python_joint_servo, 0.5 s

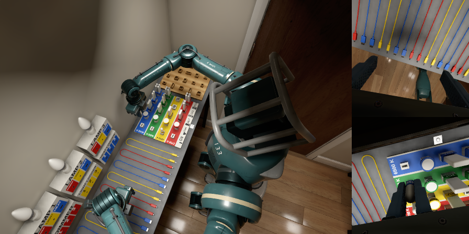R joints 92 29 -92 83 92 -90 61, 519 -126 145, -1 0 -100, -11 -99 0, 14. L joints -26 126 29 114 118 -76 37, 394 314 233, 0 0 -100, 0 -100 0, 110. Torso joints 420. Base. Camera 169 322 1045, 16 -46 -87, -96 -27 -4
right.servo_j([1.610, 0.499, -1.603, 1.457, 1.613, -1.568, 1.068])
right.gripper.move(0.014)
left.servo_j([-0.458, 2.193, 0.498, 1.984, 2.068, -1.322, 0.644])
left.gripper.move(0.110)
torso.move(0.420)
base.move(0.000, 0.000, 0.000)

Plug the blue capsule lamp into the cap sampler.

right.servo_j([1.480, 0.439, -1.640, 1.379, 1.513, -1.449, 1.055])
right.gripper.move(0.000)
left.servo_j([-0.457, 2.192, 0.499, 1.984, 2.069, -1.323, 0.643])
